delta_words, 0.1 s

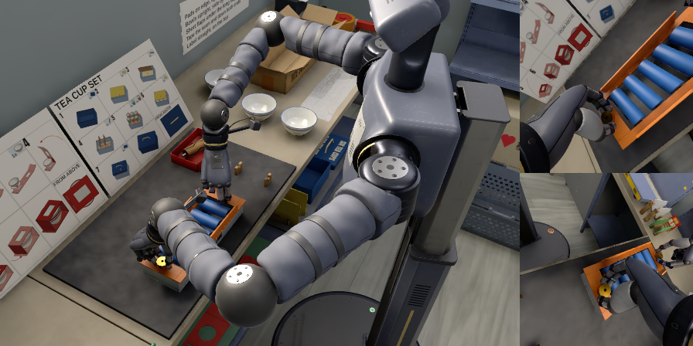R -67 974 981, -2 98 21, 10 21 -97, 21, tips 14 29 124, 24 65 125, 7 64 125, -10 42 57, -22 41 52. L -196 975 745, 16 98 -14, 76 -21 -62, 20, tips 16 -29 124, 23 -63 124, 6 -64 125, -10 -43 56, -22 -42 51. Base. Camera 1055, 2 68 74, 100 -3 0

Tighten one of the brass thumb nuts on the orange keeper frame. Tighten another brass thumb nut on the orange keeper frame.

R up 1 near 1 cw 21 close 15t502517496i499494498m500495498r500500500l500501499 L left 1 up 1 near 1 cw 21 close 14t499484495i499504499m500506498r500500500l500500500 B500500500
